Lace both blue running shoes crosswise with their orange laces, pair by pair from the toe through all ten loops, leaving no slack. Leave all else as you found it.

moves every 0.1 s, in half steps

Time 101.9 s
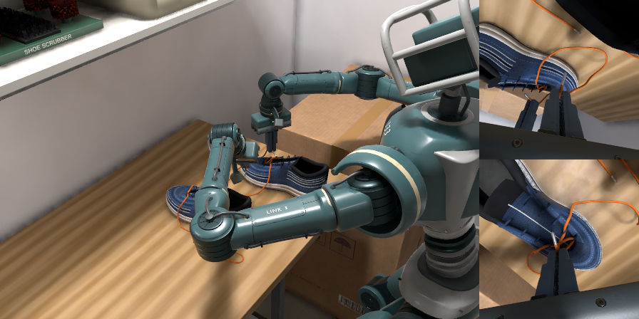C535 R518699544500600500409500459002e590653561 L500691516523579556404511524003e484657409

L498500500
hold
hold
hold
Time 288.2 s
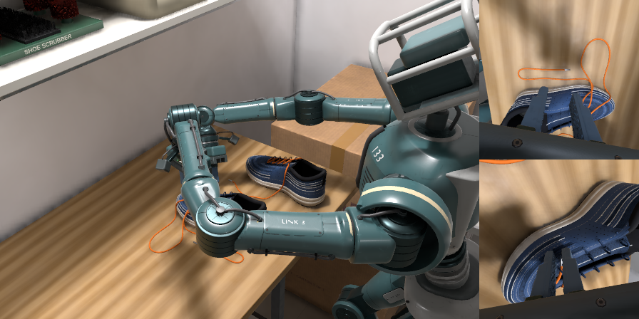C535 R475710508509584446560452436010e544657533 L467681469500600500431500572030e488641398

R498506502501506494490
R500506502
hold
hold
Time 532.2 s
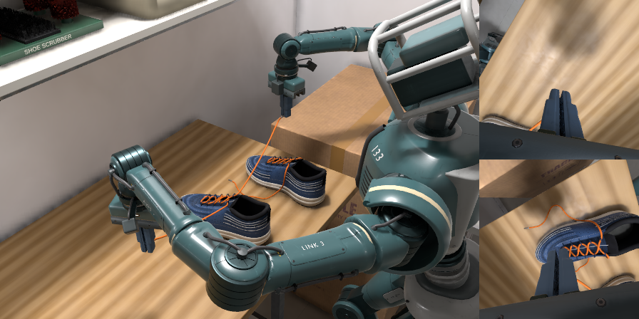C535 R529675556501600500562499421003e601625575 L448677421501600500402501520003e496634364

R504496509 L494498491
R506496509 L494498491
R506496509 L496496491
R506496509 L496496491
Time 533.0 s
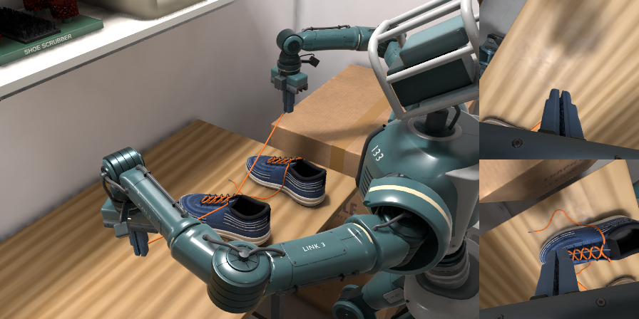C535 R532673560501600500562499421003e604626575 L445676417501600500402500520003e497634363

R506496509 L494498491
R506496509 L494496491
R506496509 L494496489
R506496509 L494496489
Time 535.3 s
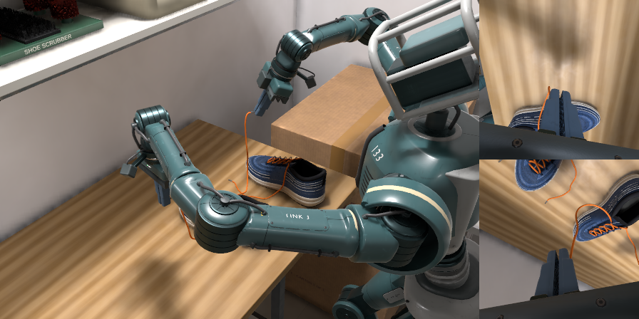C535 R506654521457590507526520405003e586612565 L452675459500600500437500578003e489632394

R451540489505436474500 L505514572501536504500e499502559
R455542504513422474500 L499524563503536507500e501504547
R456542506515416476500 L496532556503534507500
R454542508515414474500 L491540549502532509500
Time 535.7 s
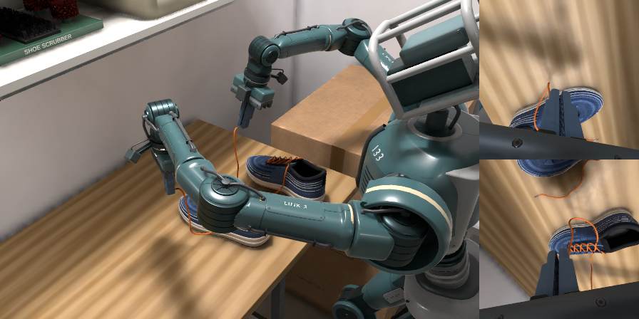C535 R495663520475597496573516434003e573618561 L453680473496600501460497592003e489634406

R455544512517418477500 L486546544504532511500
R455548514518422481500e437522456 L481554537504532513500
R455554514517426485500e445522455 L478560532505530515500
R454564516518430493500e454530463 L474566530505530517500
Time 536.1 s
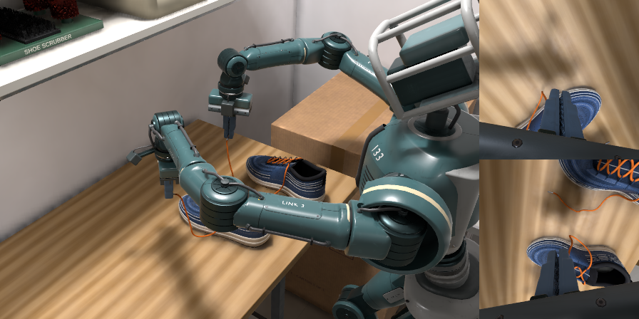C535 R486673523492600498599507487003e559624552 L449691482488599506483492598003e489639411

R452576519516436501500e464540475 L473570527505530517500
R451586521515444509500e476544487 L471570525505530515500
R452594519514450515500e485546495 L471570523507530516500
R450600519515454519500 L473566524507526516500
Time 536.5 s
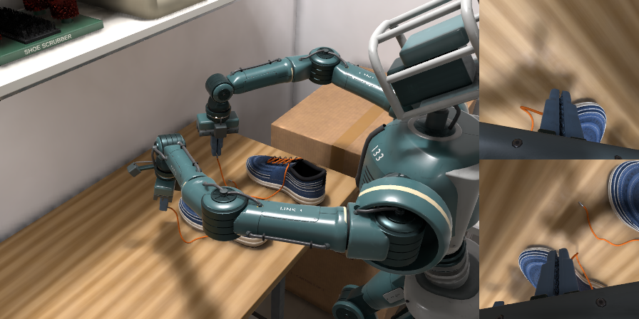C535 R475692527487599506595510530003e553633548 L443707487479597514507487599003e489647413

R450600519512456523500 L476560522505522515500
R452598519510460522500 L480554519502518511500
R454592518509466520500 L485548517503512507500
R461576513508476514500 L485538514501506504500
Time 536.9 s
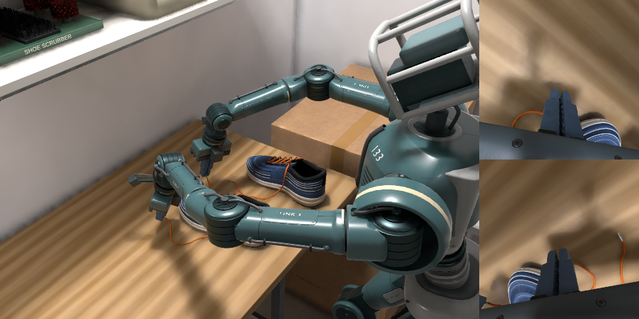C535 R465713531471595508580519557003e551646547 L439719492473594520521486597003e490655416

R470560511504486509500e487532481 L488532510
R476550508 L490530510
R480542507500498502500 L490526508
R489524504 L495516505
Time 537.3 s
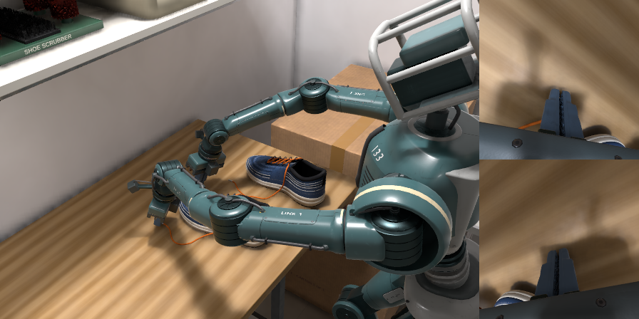C535 R459724533467594508575521563003e549653542 L436725494472594520522486596003e493659421

R496506501500500500513 L498506502500500500513
hold
R500502500 L500500500
hold
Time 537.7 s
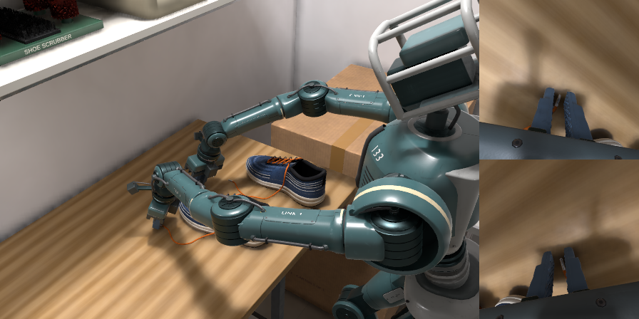C535 R459725533467594508575521563016e548654542 L436726494472594520522486596016e493659422

hold
hold
hold
hold
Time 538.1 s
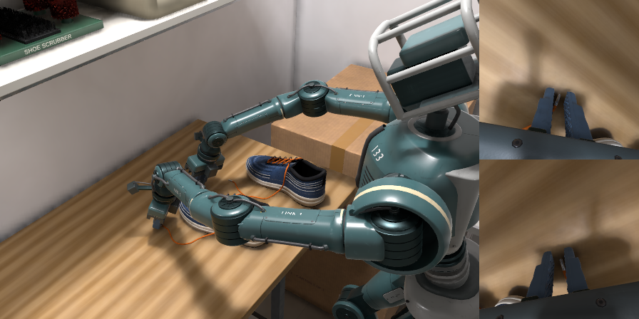C535 R459725533467594508575521563016e548654542 L436726494472594520522486596016e493659422

hold
hold
hold
hold
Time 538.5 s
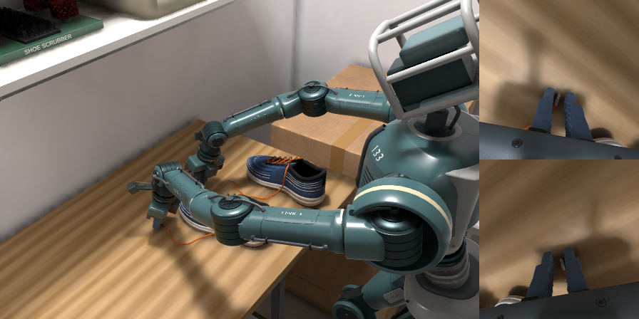C535 R459725533467594508575521563016e548654542 L436726494472594520522486596016e493659422

R500478500 L505462495500498498500
R502458498500500500540 L514426488499492494500e484452475
R511448496498502498540 L539412467497478485500
R520450491497504493540 L563420447492464478500
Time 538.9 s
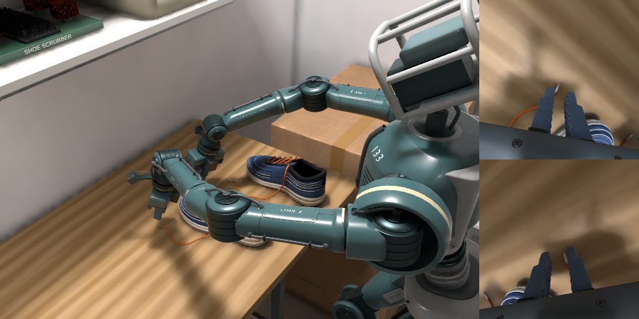C535 R460718533468594507575521562027e549650544 L440714491476596517514486598016e490651416

R528450489498504491533 L575422435491458474500
R537450485498504489500 L581422434489456472500
R541450485496506489500e513462517 L587430439493454474500e495456440
R539450485496508489500e514462515 L591438446498452479484
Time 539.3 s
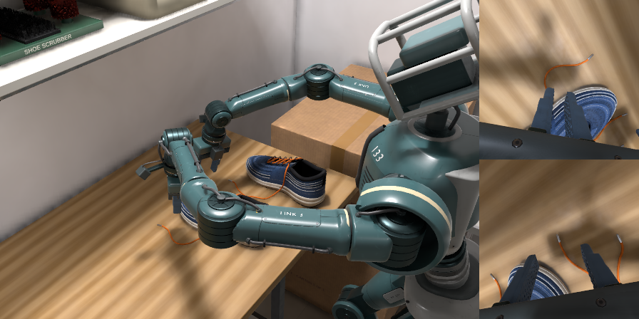C535 R467707530475597506579517559060e552643548 L457697477491599506480493598016e488642403

R539452485496508487500e512464510 L601452452502450488500
R540452483496506487500 L607464461505450495500
R539450485496506487500 L611478470510448502500
R539450485496506489500 L617486475515446507500
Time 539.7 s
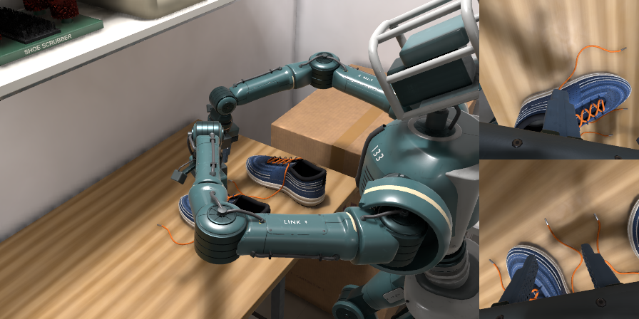C535 R476697527483599505583511555060e555636550 L479689468492599507446490583000e489637389

R540450483496506489500 L620490478517446509500
R542450483496506487500 L617492481515450509500e505482485
R539450485496506487500 L609502492511458508500e499484514
R539452485496506487500 L599516504509470506500e497490540
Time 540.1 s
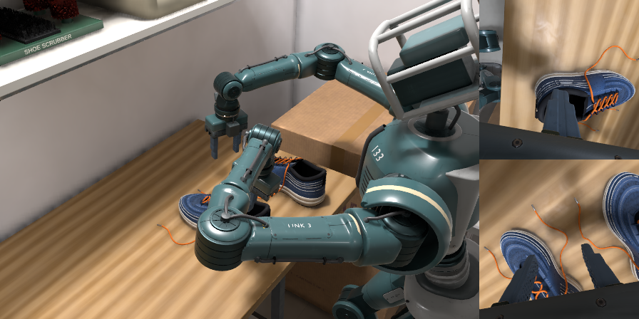C535 R484686523492600503586506551060e557630552 L504688463482598512421478557000e490634385

R539452485496506487500 L586530518506484503500
R537452485496506489500 L573536524502494500500
R524470490497504493500 L545526519
L517510507500500498500
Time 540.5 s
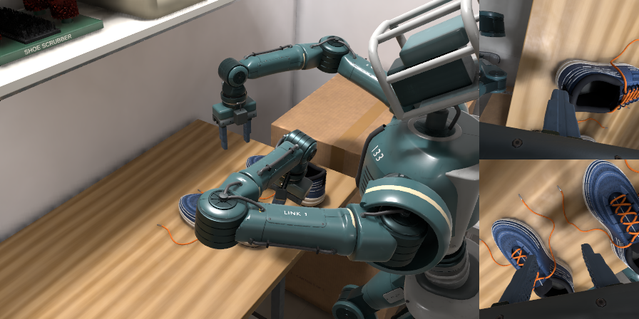C535 R492677520499600500588501547060e560626553 L519694467479597513417475551000e488635397

hold
hold
hold
hold
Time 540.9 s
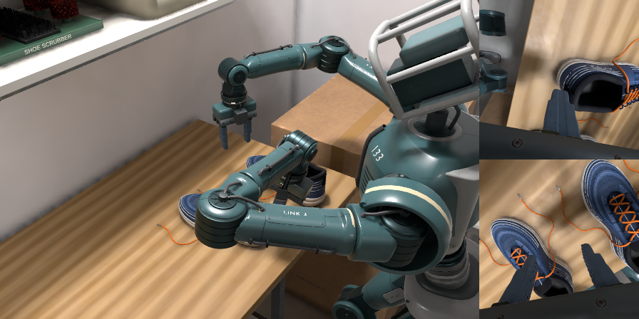C535 R492677520499600500588501547060e560626553 L519694467480597513417476551000e488635397

L503538505
L509574508500498500500
L510590510
L506584509
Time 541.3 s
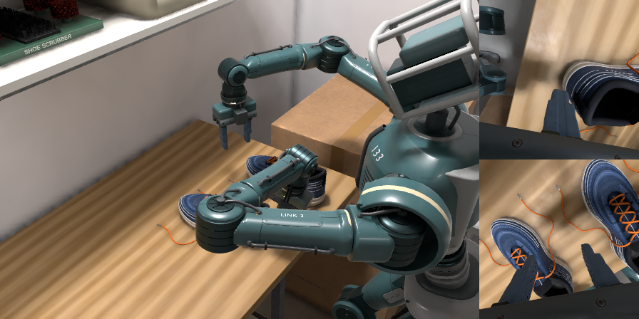C535 R492677520499600500588500547060e559626553 L520707469480597513417476550000e488642401

L496568511
L483548515500498500500
L475526516
L473510515e501496504
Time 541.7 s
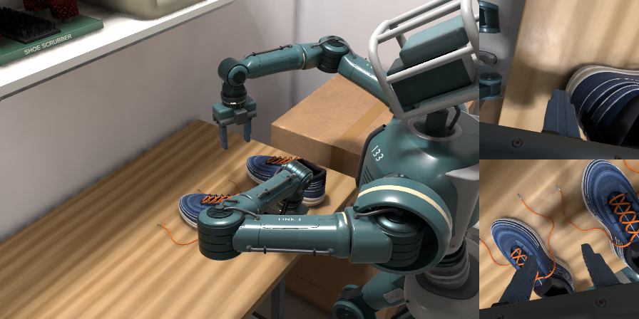C535 R492677520499600500588501547060e559626553 L518718472480597513416476549000e488649403

L473502515
L473498515
L470498517
L470498517
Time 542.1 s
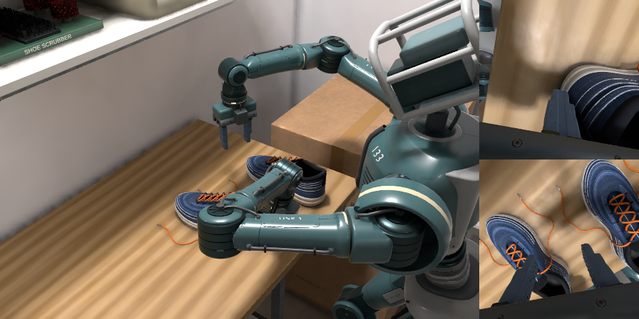C535 R492677520499600500588501547060e560626553 L512718475480597513416476549000e488648403

L473498515
L473498515500500502500
L470500517
L473500515
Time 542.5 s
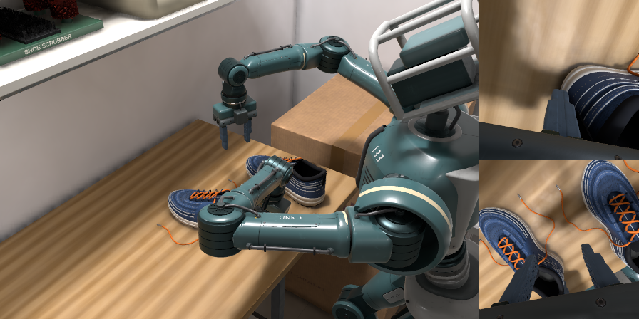C535 R492677520499600500588501547060e560626553 L507718478480597512416476549000e488648404

L482500511
hold
hold
hold
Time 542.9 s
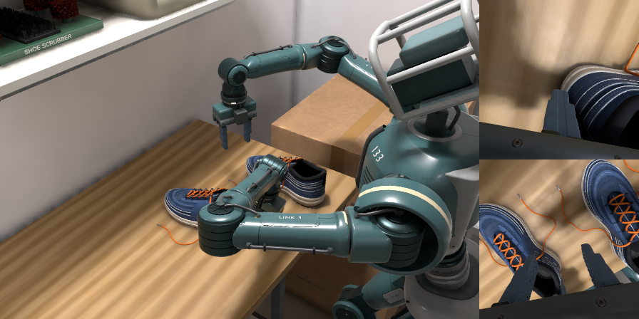C535 R492677520499600500588501547060e559626553 L505718479479597512416476549000e488648404

hold
hold
hold
hold
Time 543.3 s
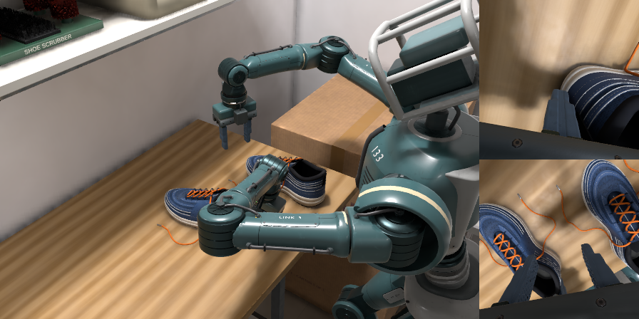C535 R492677520499600500588501547060e559626553 L505718479479597512416476549000e488648404

hold
hold
hold
hold
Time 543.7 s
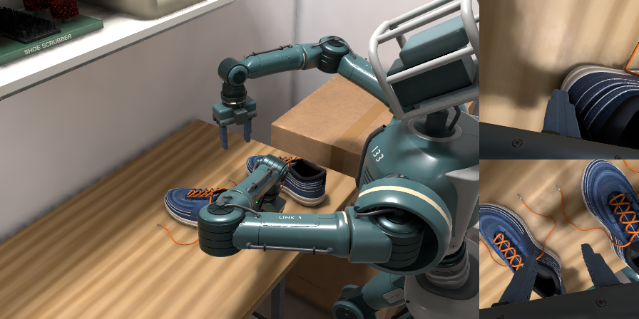C535 R492677520499600500588501547060e559626553 L505718479479597512416476549000e488648404

hold
L514486490
L526470478500502500510
L524446472
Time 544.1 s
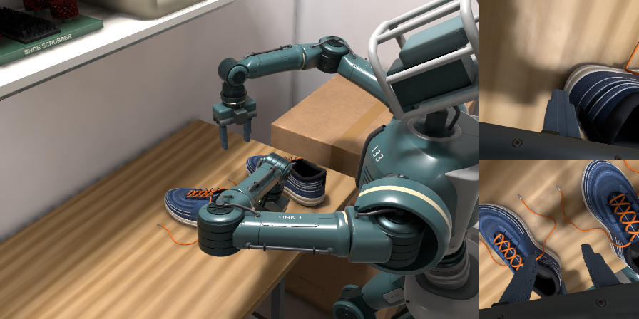C535 R492677520499600500588501547060e560626553 L507715477479597513417476550000e488646403

L510428469
L502416470
L496412469500500498540e505450460
L492410468500498498540e508448457
